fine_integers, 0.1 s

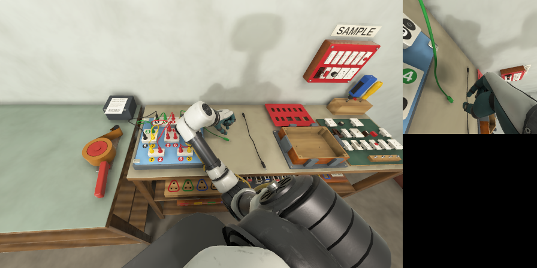R 364 -432 82, -37 -35 -86, 50 -85 13, 6, tips 15 32 124, 15 61 126, 7 44 74, -10 40 66, -22 39 59. Base. Head -38 46. Camera 95 -53 578, 48 -42 -77, -61 -79 5
36383,-43170,8199,27182,6924,-6663,552,1494,3220,12446,1535,6147,12563,663,4398,7393,-1000,4005,6585,-2168,3926,5919,0,0,0,-6623,8060

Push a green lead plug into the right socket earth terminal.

35900,-43435,6222,27575,6550,-7002,588,1521,3235,12420,1571,6176,12549,659,4330,7363,-1003,4014,6571,-2131,3971,5884,0,0,-2,-6621,8060
